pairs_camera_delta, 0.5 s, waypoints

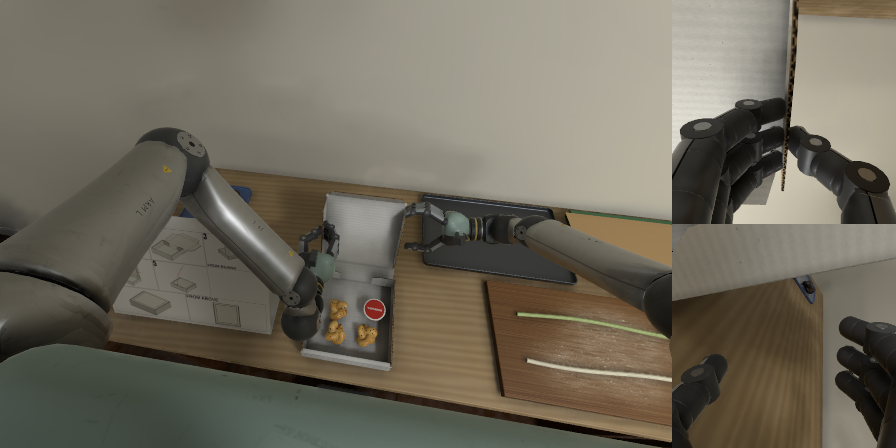R 201 13 773, -95 0 30, -11 -92 -36, 82, tips 0 -52 145, 23 48 147, 0 47 147, -23 47 147. L -32 20 708, 15 -70 69, -99 -15 6, 0, tips 0 9 145, 23 -6 146, 0 -5 146, -23 -5 146. Base. Head 9 54. Camera 747, 0 -58 -82

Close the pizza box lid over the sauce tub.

R: position x=-50 y=+18 z=+15 rotation rx=+2.4 ry=+0.5 rz=-0.6 grip=+42 thumb thumb_x=+0 thumb_y=-23 thumb_z=+0 index index_x=+0 index_y=+22 index_z=+0 middle middle_x=+0 middle_y=+23 middle_z=+0 ring ring_x=+0 ring_y=+23 ring_z=+0 | L: position x=+0 y=+2 z=-1 rotation rx=+0.2 ry=-0.1 rz=+0.0 thumb thumb_x=+0 thumb_y=-25 thumb_z=-13 index index_x=+0 index_y=+12 index_z=-5 middle middle_x=+0 middle_y=+20 middle_z=-12 ring ring_x=+0 ring_y=+20 ring_z=-11 | base forward=+0 left=+0 turn_left=+0.0
